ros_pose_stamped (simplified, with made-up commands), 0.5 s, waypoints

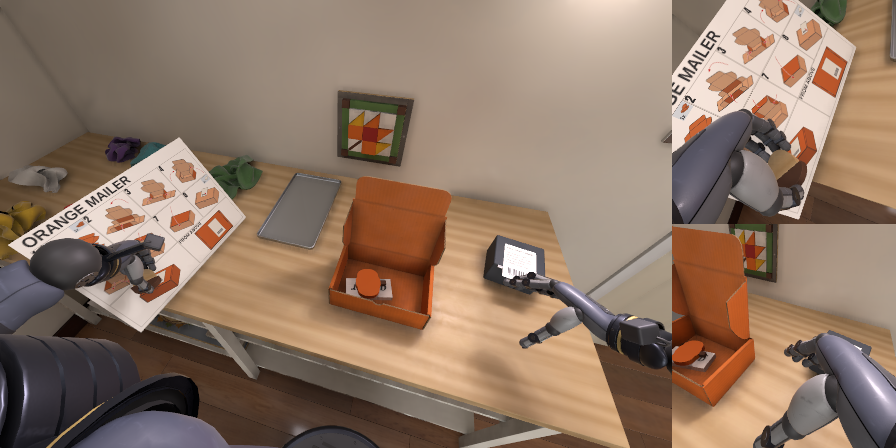R 474 -213 158, -3 57 -82, 97 23 12, 96, tips 15 -12 123, 21 106 124, 4 106 125, -13 106 121, -28 104 102. L 274 530 143, 0 0 -100, -68 -73 0, 46, tips 14 -15 124, 21 -73 125, 4 -79 125, -13 -73 122, -27 -73 110. Base. Camera 124 29 659, 63 25 -73, 37 -93 0
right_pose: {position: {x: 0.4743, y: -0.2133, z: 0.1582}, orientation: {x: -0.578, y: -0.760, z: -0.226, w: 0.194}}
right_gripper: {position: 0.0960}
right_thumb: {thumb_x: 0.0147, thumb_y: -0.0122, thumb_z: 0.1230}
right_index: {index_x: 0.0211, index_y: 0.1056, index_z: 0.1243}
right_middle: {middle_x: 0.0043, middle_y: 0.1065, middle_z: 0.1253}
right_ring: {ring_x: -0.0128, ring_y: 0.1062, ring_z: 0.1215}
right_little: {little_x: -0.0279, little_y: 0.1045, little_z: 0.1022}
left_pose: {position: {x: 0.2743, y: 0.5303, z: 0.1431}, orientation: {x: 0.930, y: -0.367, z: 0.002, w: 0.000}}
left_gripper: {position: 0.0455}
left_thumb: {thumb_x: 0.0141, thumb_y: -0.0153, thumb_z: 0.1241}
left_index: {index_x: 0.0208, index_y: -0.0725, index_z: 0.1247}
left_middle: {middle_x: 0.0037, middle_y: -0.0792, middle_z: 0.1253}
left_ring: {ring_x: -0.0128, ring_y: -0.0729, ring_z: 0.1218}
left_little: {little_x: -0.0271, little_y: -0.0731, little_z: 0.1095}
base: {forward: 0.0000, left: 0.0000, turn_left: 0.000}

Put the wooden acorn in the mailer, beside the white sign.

right_pose: {position: {x: 0.4743, y: -0.2131, z: 0.1585}, orientation: {x: -0.578, y: -0.760, z: -0.226, w: 0.194}}
right_gripper: {position: 0.0955}
right_thumb: {thumb_x: 0.0148, thumb_y: -0.0124, thumb_z: 0.1235}
right_index: {index_x: 0.0211, index_y: 0.1053, index_z: 0.1244}
right_middle: {middle_x: 0.0044, middle_y: 0.1067, middle_z: 0.1253}
right_ring: {ring_x: -0.0128, ring_y: 0.1064, ring_z: 0.1214}
right_little: {little_x: -0.0282, little_y: 0.1039, little_z: 0.1030}
left_pose: {position: {x: 0.3916, y: 0.3783, z: 0.1350}, orientation: {x: 0.843, y: -0.537, z: 0.002, w: -0.001}}
left_gripper: {position: 0.0303}
left_thumb: {thumb_x: 0.0124, thumb_y: -0.0304, thumb_z: 0.1215}
left_index: {index_x: 0.0212, index_y: -0.0707, index_z: 0.1242}
left_middle: {middle_x: 0.0041, middle_y: -0.0685, middle_z: 0.1226}
left_ring: {ring_x: -0.0123, ring_y: -0.0703, ring_z: 0.1214}
left_little: {little_x: -0.0272, little_y: -0.0734, little_z: 0.1095}
